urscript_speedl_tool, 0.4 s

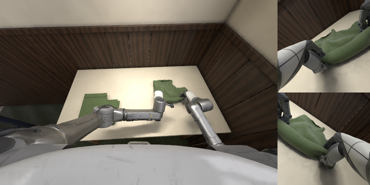R 367 742 407, -9 98 18, -4 -19 98, 10, tips 17 39 133, 24 63 134, 6 66 134, -12 63 131. L 172 742 412, 10 98 18, -6 18 -98, 11, tips 17 -38 133, 24 -64 135, 6 -66 134, -11 -63 132. Base. Camera 762, 0 84 54, 100 0 0

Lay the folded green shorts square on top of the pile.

speedl(in_tool([-0.001, 0.014, 0.000, -0.09, -0.01, -0.02]), a=5) # right
rq_move(255) # right
set_thumb([0.005, 0.031, -0.018]) # right
set_index([-0.001, -0.017, -0.007]) # right
set_middle([0.000, -0.011, -0.004]) # right
set_ring([0.000, -0.007, 0.001]) # right
speedl(in_tool([-0.001, -0.013, 0.000, 0.10, -0.02, 0.01]), a=5) # left
rq_move(255) # left
set_thumb([0.004, -0.031, -0.018]) # left
set_index([-0.001, 0.018, -0.010]) # left
set_middle([0.000, 0.010, -0.005]) # left
set_ring([0.000, 0.002, -0.001]) # left
set_base([0.000, 0.000, 0.000])
